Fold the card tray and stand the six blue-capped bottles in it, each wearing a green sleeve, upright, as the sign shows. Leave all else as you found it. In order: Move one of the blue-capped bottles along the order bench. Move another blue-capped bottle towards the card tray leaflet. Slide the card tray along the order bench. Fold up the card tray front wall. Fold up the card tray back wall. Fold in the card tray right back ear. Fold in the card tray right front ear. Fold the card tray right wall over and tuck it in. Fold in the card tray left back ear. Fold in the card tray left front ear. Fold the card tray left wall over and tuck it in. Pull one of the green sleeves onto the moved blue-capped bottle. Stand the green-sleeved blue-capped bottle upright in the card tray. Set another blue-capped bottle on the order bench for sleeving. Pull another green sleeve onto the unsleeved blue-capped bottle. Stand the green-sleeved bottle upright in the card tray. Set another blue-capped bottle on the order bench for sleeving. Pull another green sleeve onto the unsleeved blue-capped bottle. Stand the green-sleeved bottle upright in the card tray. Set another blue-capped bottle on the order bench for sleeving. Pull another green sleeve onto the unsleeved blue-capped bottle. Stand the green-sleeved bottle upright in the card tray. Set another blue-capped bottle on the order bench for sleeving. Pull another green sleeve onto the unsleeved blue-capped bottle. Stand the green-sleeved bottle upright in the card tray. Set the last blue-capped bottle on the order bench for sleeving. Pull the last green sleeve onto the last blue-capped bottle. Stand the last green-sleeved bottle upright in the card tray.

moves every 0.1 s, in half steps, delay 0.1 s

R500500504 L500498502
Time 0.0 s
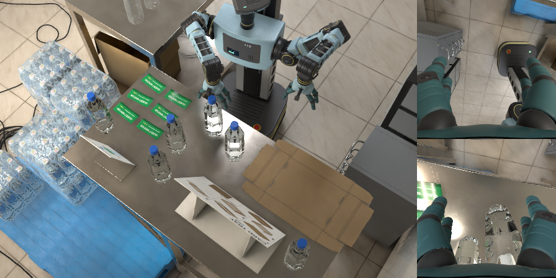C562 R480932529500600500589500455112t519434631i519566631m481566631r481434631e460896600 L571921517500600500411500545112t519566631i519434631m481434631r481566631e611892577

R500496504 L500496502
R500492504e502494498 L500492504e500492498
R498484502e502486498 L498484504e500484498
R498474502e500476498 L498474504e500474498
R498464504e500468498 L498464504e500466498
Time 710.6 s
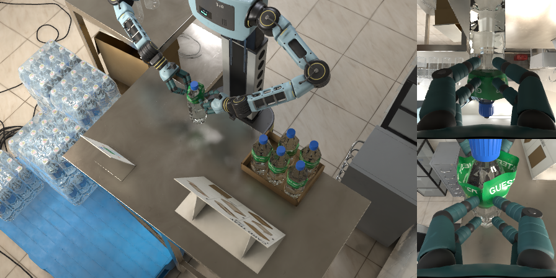C562 R449918532565557450439500421018t519482631i519517631m481516631r481484631e381878629 L472918515434556550439500420016t519516631i519484631m481483632r481518631e577860504

R500520500t500503499
L496512506m500502499
Lr500495500
Lm500503499
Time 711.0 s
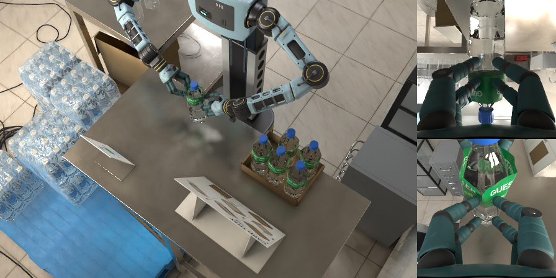C562 R449921532565557451439501420017t518483631i519516631m481516631r481484631e381878629 L471921515435557550439500421016t519516631i519484631m481483632r481517631e576861504

Rt501503500
hold
Lm500503499
R502502498t500503500 L498502508r500495499
R502510498496500494500i500498500 L498510508504502504500
R502518498490500488500 L496520508510502512500m500503499
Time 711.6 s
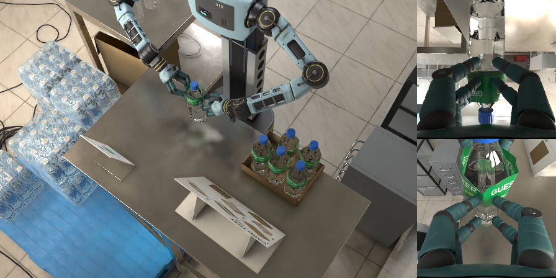C562 R449921533566557451440500420017t519484631i519516631m481516631r481484631e381878629 L471921515434557549440500420016t519516631i519484631m481484631r481517632e576861504

R504526498488502482500 L496530508514502516500
R504530498486502482500t500504499e516532514 L496534508514500518500
R504532498486502482500e518534512 L496536508514500518500r500494499
R504530496486502484500 L496534508512500518500m500502500
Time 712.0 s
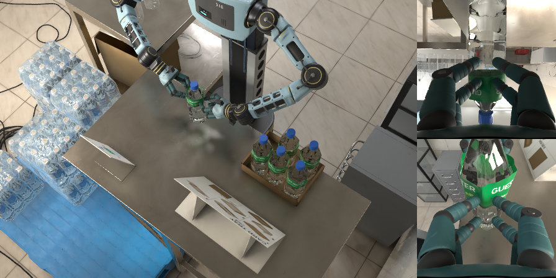C562 R449924532570548448440501420017t519483631i519516631m481516631r481484631e383882631 L471925515430548553439500421016t519516631i519484631m481485631r481517631e575864504

R502526496488502486500 L494532508510500516500
R502524498490502488500 L496528508508500512500r500494498
L496520508506500508500m500501500
R502510498
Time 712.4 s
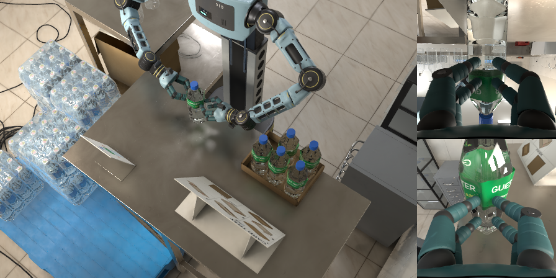C562 R450928532574539445440501420016t519484631i519516631m481516631r481484631e386887633 L471930515427539556440500420016t519516631i519484631m481485631r481516631e574868504

hold
L496502506
Lr500496499
hold
R502502498
R502506498498502500500 L496504508m500501500
